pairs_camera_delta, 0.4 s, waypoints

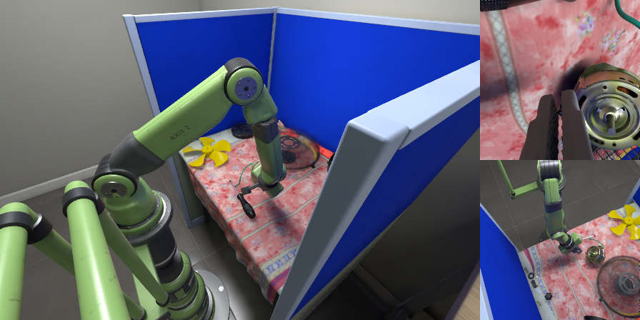R 89 106 785, -1 31 95, -64 -73 23, 7. Camera 646, 0 -76 -65

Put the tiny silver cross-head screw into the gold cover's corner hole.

position x=-32 y=-12 z=+19 rotation rx=+16.5 ry=-1.9 rz=-6.8
